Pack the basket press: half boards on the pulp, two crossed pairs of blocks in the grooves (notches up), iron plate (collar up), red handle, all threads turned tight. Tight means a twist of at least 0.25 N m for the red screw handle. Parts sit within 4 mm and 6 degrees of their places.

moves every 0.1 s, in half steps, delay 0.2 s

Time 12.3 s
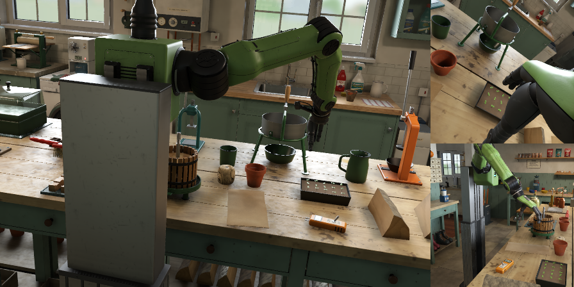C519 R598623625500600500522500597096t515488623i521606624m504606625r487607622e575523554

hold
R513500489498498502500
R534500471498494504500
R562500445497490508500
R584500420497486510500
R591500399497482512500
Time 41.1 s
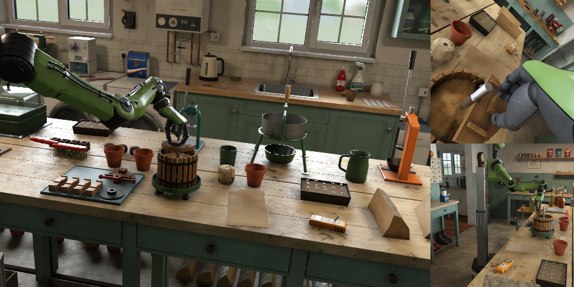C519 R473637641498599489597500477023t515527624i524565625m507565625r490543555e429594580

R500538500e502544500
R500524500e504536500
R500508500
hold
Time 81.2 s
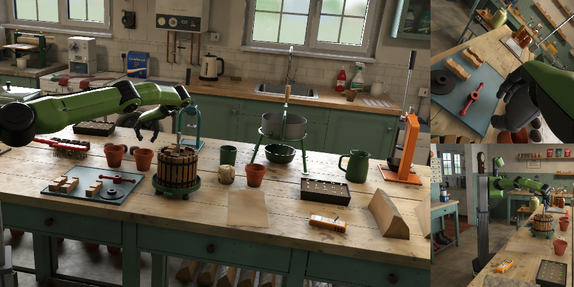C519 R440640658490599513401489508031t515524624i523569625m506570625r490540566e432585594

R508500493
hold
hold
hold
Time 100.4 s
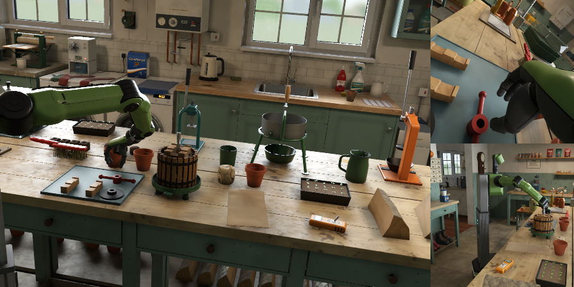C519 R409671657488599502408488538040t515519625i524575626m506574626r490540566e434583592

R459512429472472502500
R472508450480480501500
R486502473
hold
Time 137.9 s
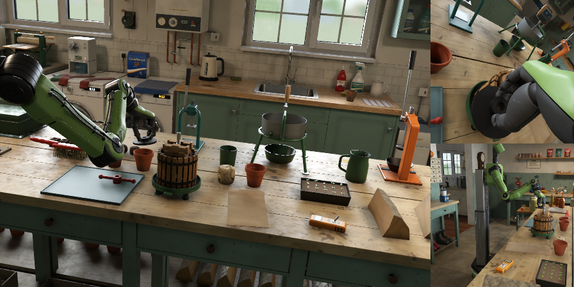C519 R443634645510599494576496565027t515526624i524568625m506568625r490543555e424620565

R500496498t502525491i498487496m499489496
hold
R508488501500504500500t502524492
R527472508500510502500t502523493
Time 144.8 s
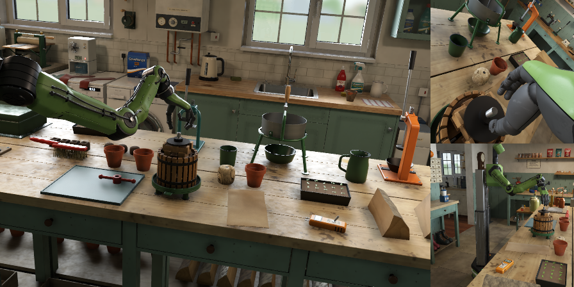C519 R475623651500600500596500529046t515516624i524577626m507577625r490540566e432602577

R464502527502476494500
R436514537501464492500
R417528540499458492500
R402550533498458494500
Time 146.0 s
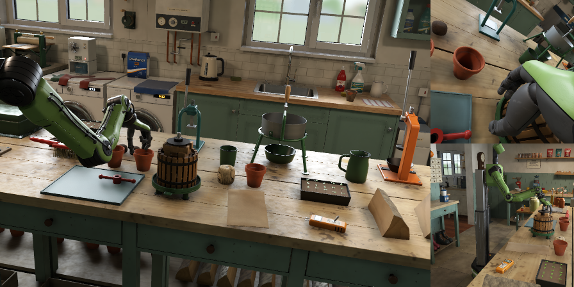C519 R432655659504600496561500579050t515514624i524579626m507579625r490540566e414624571

R429578489504478506500
R447558490504484504500
R463540493502490504500
R482520497502494502500
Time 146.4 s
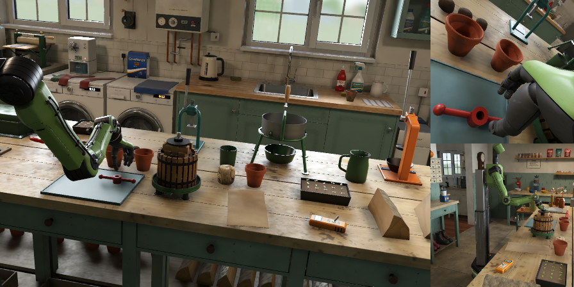C519 R417673657502600499546500589050t515514624i524579626m507579625r490540566e405633563

hold
hold
hold
R500512500
R500526500
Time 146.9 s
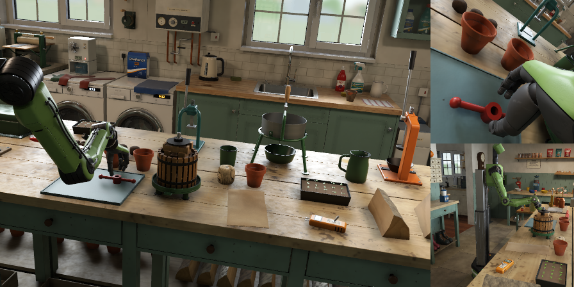C519 R413676657501600500542499591050t515514624i524579626m507579625r490540566e403635560

R500532500500500502500
R500528500
R500524500
R500520500
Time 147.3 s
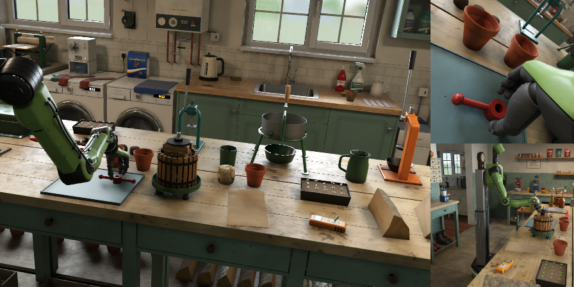C519 R413681657501600500542500591050t515514624i524579626m507579625r490540566e402636560

R500512500500500500500
hold
hold
hold
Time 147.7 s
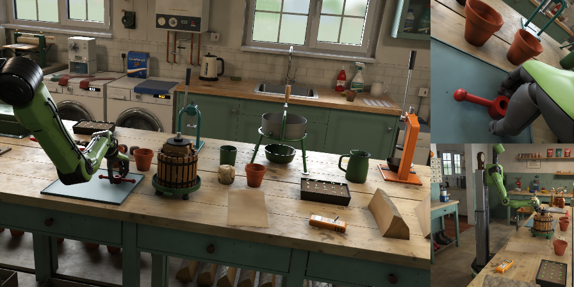C519 R413685657500600500542500591050t515514624i524579626m507579625r490540566e402636560

Rt500509500i500491500m500491500
Rt500513500i500488500m500488500
Rt500512500i500487500m500488500
Rt500510500i500493500m500494500
Rt500499500m500499500
Rt501513496i499493498m499493497r500500499
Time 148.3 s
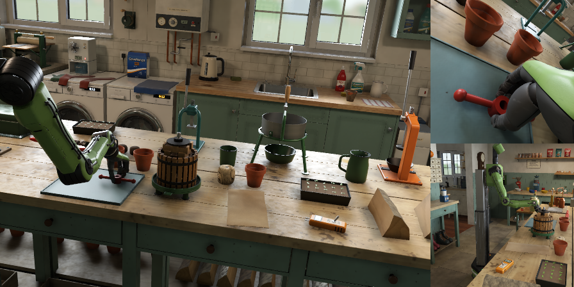C519 R413685657500600500542500591028t515525625i524567626m507568626r490540566e402636560

Rt503528490i498485495m499485494r500500497
Rt505539483i497481492m499481491
Rr500500497
Rt504538483i497480493m499480491r500500497
R498490500
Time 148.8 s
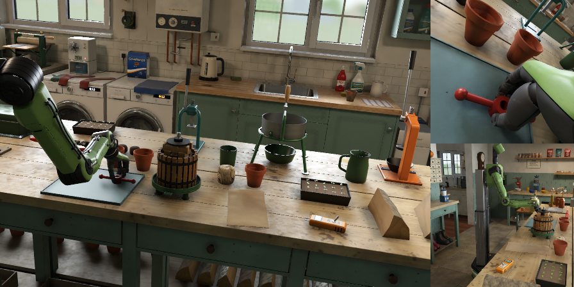C519 R413685657500600500542500591024t515527624i524565625m506567625r490540564e402636560

R498476500r500500497
R500458500t503535485i498481493m501481492r500501497
R500446500500502498500t503533487i498483494m501482493
R508432501498504498500t502531488i497484494m500483493r500501498
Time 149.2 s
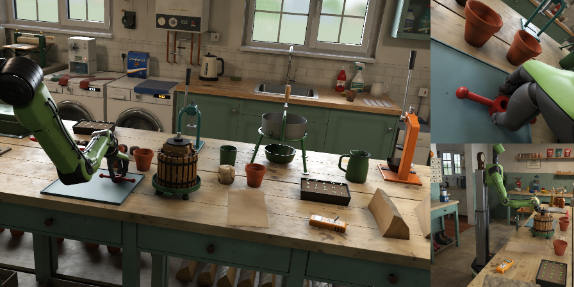C519 R413683657500600500542500591023t516528624i523565625m505566625r490540560e402636560

R523416506496508496500t502529489i497485495m499483493r500501498
R539400509494516496500t502527490i497486495m499484493
R555388508492522497500t502526491i498486496m500485494r500501499
R567386505490526497500i498487496
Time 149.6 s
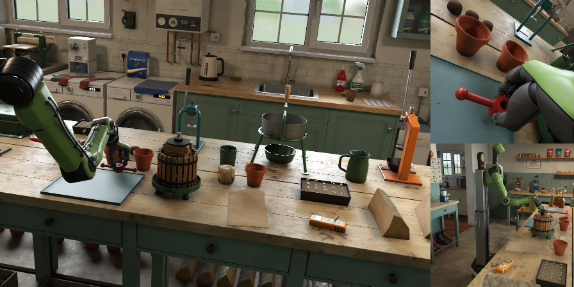C519 R416670657502600499545500589023t515527624i524565625m506567626r490542557e404634563

R572390503492528499500t502525491
R572400499496528498500m499486494
R570412495498526498500t502524492i497488496
R562432494498522498500
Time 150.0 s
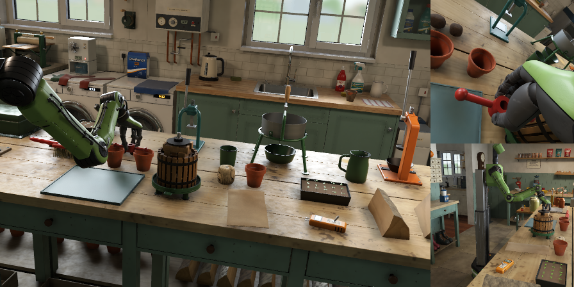C519 R426650658503600493558504581024t515527624i525565625m506567626r490543556e411624573

R548452495500518500500t502525492i497487496
R530472494500512500500
Rt502527491m500485494
hold
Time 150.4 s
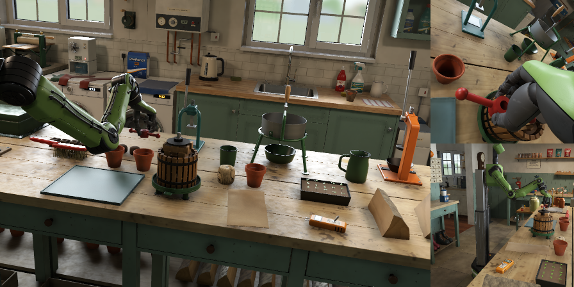C519 R440634658503600491572505570024t515527624i524565625m505567625r490543556e418615578

hold
R522484496500508500500
R548468493502518500500
R577450488504528500500
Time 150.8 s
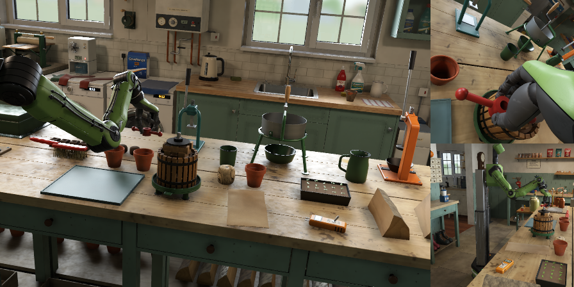C519 R442631657502600491574505567024t515527624i524565625m505566625r490543556e419614578

R595440481506536500500
R607434476510540499500
R603442477512540499500
R579470480510530499500
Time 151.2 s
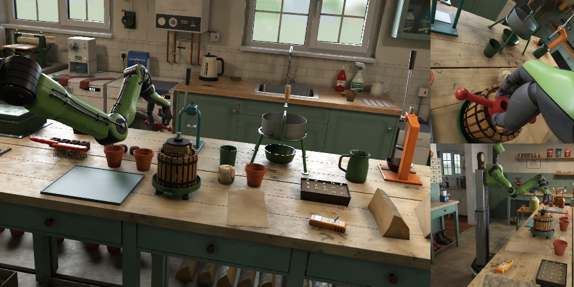C519 R454624656501600492583504555024t515527624i524565625m505566625r490543556e425607580

R551500484506520500500
R523522490502510498500t501526491
R508528495
R498520498
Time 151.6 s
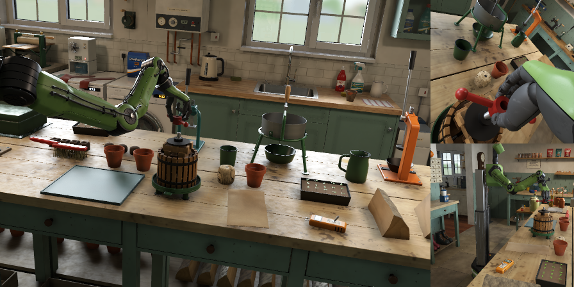C519 R474616652499600499595501532024t515527624i524565625m505566625r490543556e432599579

hold
hold
hold
hold
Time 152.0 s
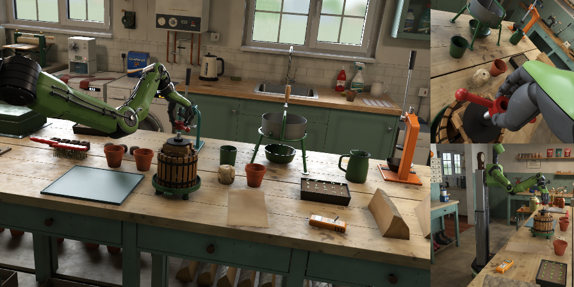C519 R475621652500600500595500530024t515527624i524565625m505566625r490543556e433601578

hold
R500506498e500506500
R500518498e500518500
R500524498e500526500
R498518500e500520502
R498504500
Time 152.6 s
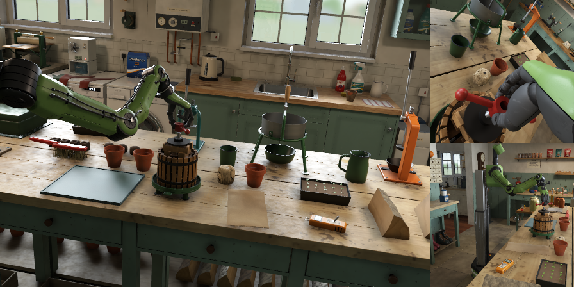C519 R475623651500600499595500530024t515527624i524565625m505566625r490543556e433603578

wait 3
R498500498t501520494i499490497m500489496
Rt500507499i499497499m500496499
Rt500499500i500501500m500501500
Rt500498500i500502500m500502500
Rt500497500i500503500m500503500
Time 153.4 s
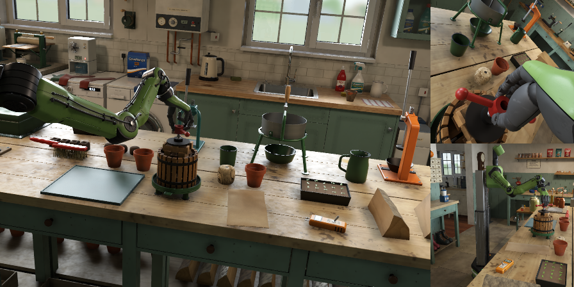C519 R475625652500600500595500531025t515527624i524565626m505567626r490543556e433606578

Rt500496500i500504500m500504500
Rt500492500i499510500m500509500r500499504
Ri500508500m501506500r500499505
Rt500496500r500499505
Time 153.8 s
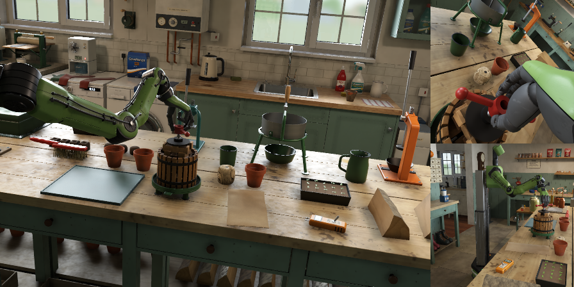C519 R474625651500600499595500531032t515523624i524569626m505571626r490543556e433606578

Ri500501500r500499505
R500496500r500499505
R500478500
R504460500
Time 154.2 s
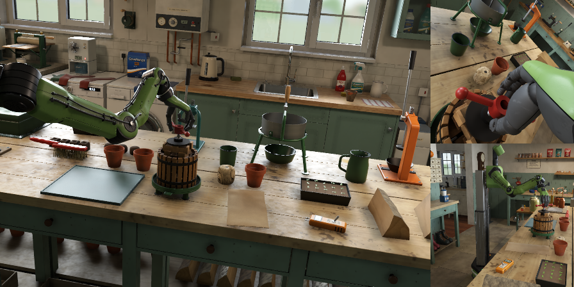C519 R474625651500600499595500531045t515517624i524577626m506577626r490541562e433606578

R522456500502502500500
R538466499504502498500
R544480501504502498500
R536492499504502498500
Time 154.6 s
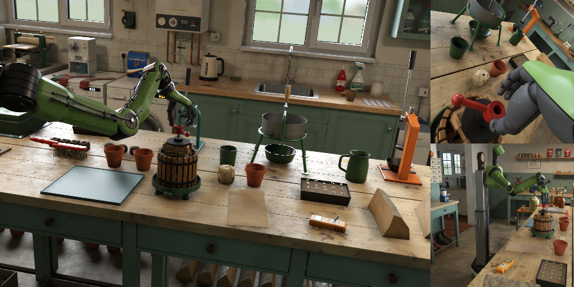C519 R475620651500600500595500531045t515517624i524577626m506577626r490540566e433602579

R520500499
R506500500
hold
hold
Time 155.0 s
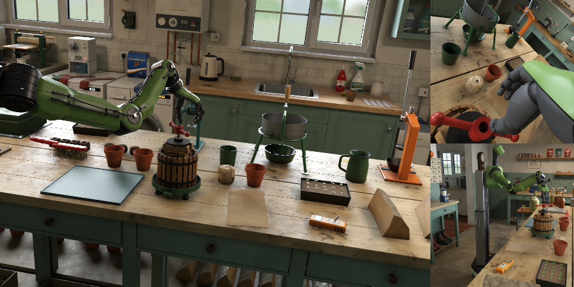C519 R484616652501600502596498529045t515517624i524577626m506577626r490540566e435599579

Rt505502500i500504500
Rt530517498i502522498m500512502r500499507
Rt549539486i502541490m500536500r498508534
Rt548558468i503554477m499559489r495549553
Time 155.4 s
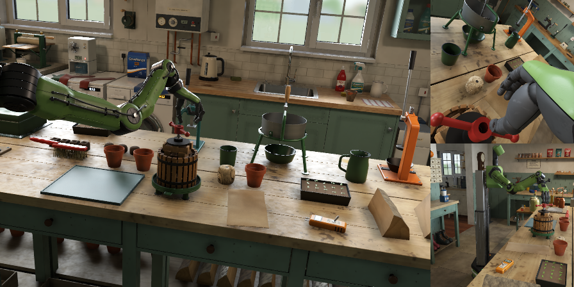C519 R484616652502600502596498529045t516517624i524577626m506577626r490540566e435599579

Rt519565456i501541477m498555481r492593532
Rt491553461i500522485m498539478r493595496
Rt487529478i500509491r498559477
Rt493509492i499500500m499505494
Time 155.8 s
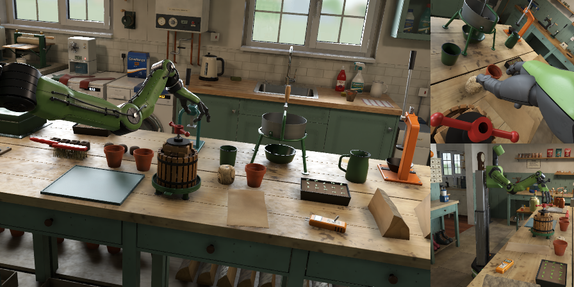C519 R484616652502600502596498529045t573574596i527633607m506634618r484586621e435599579

Rt500492506i494479517m499478514r501497503
Rt494478514i490445528m499428517r503450522
Rt482465513i493420521m501401484r506408503
Rt469457502i497431507m503421456r507410463
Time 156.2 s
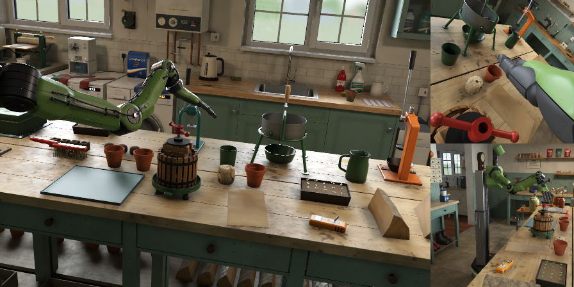C519 R484616652502600502596498529025t560600576i524636605m504645610r482643600e435599579

Rt471464494i501458497m502465455r505448446
Rt481477493i500487498m501493478
Rt490489497m500499492
Rt495497497i500497499r500500497
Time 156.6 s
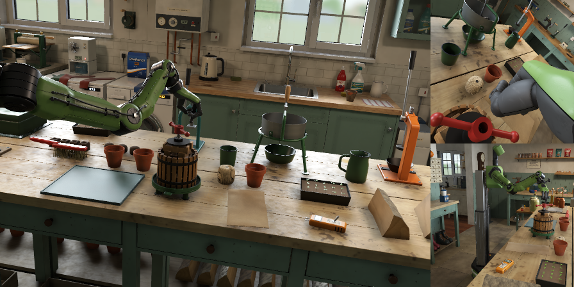C519 R484616652502600502596498529000t532556586i517553626m506544582r490541579e435599579

R500504498500502500500t497499498
R502512494
R503522490498506500500t499500498
R505528486498508500500t500500499
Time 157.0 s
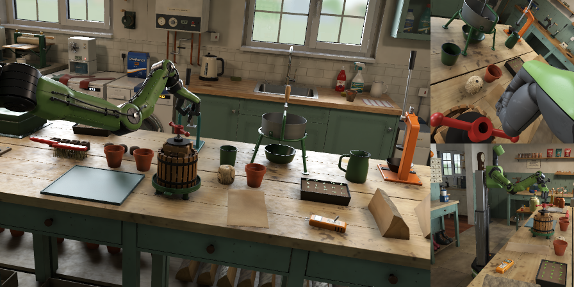C519 R484616652502600502596498529000t522545582i517549625m506543574r490540566e435599579

R503528480496510500500
R498526476496510500500
R490518475496512502500
R482510471496512502500
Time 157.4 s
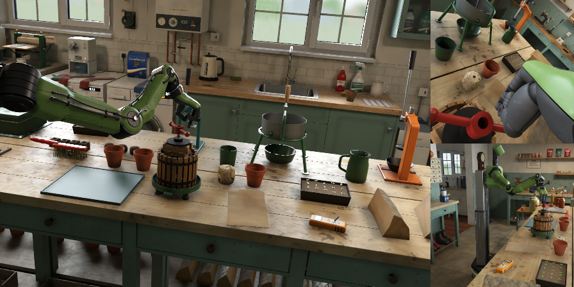C519 R484622649502600501597498524000t521544580i517547624m506543574r490540566e436601577

R466502470494512502500
R446502470494508502500
R430502481496498502500
R424500503498484500500
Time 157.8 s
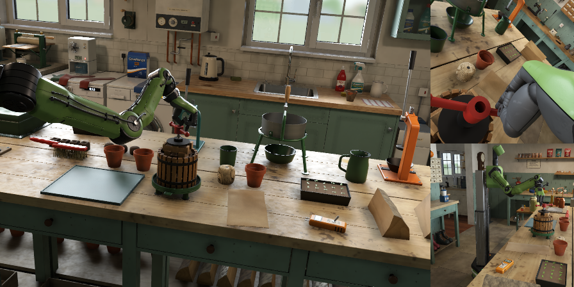C519 R481624643501600498599500515000t521544580i517548625m506543574r490540566e437605574

R432500529500476502500
R448502552504472504500
R473500568506472504500
R499500576506474502500
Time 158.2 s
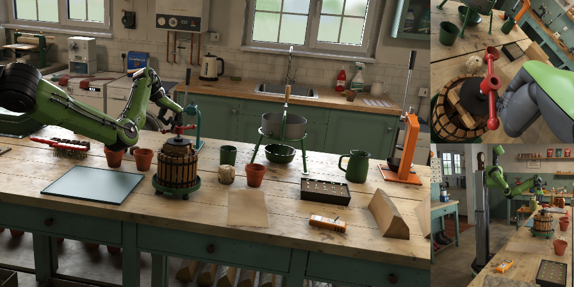C519 R467625643500600496597501523000t521544580i517548625m506543574r490540566e433610573

R525500570508480499500
R548502555508488497500
R564502531508496495500
R575500507506504496500
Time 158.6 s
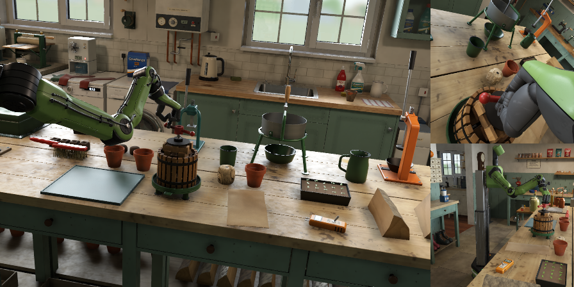C519 R465625657499600500591501540000t521544580i517546624m506543574r490540566e428607580

R571500479502514496500
R561500455500522498500
R538502437496526498500i499503501
R513500427492530501500i499504501
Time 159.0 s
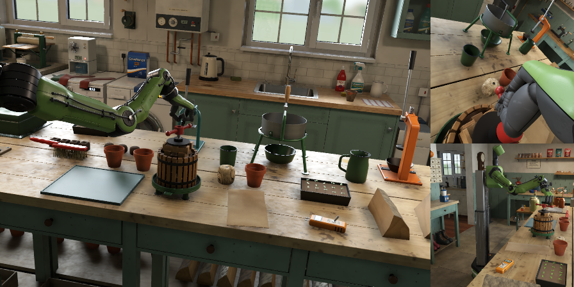C519 R479625660501600504592498539000t521544580i517546624m506543574r490540566e431601582

R485500429490528503500
R459500439490524503500
R439502458492512503500i499504501
R426502481494498500500
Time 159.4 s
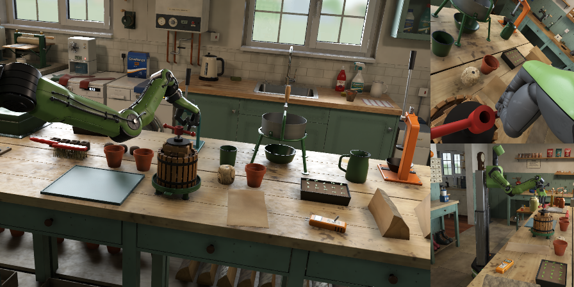C519 R483625646501600499598499520000t521544580i517548624m506543574r490540566e436604575

R424500507498484502500
R434500533502476504500
R452502556504472506500
R477502572506472504500
